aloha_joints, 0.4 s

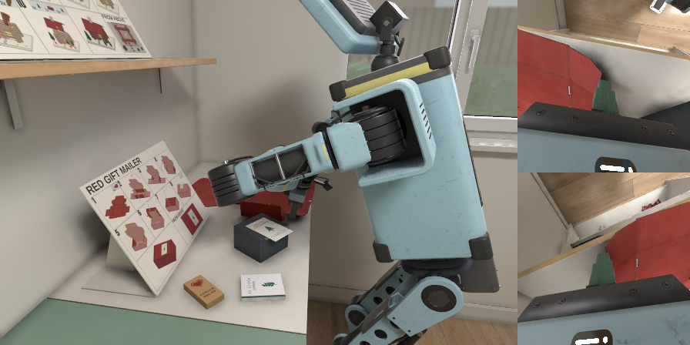R joints 100 78 -104 113 86 -54 20, 406 -375 36, 11 24 -96, -23 95 21, 0. L joints 87 19 -99 125 -133 86 -57, 317 1 33, 22 -14 -96, -23 95 -19, 0. Torso joints 450. Base. Camera -61 934 535, 45 -82 -34, -87 -49 2
[1.518, 0.328, -1.728, 2.186, -2.325, 1.504, -0.993, 0.00, 1.744, 1.368, -1.824, 1.970, 1.496, -0.943, 0.356, 0.00, 0.450, 0.000, 0.000, 0.000]

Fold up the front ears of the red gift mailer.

[1.492, 0.376, -1.676, 2.251, -2.450, 1.370, -0.957, 0.00, 1.731, 1.391, -1.770, 1.951, 1.797, -0.926, 0.192, 0.00, 0.450, 0.000, 0.000, 0.000]
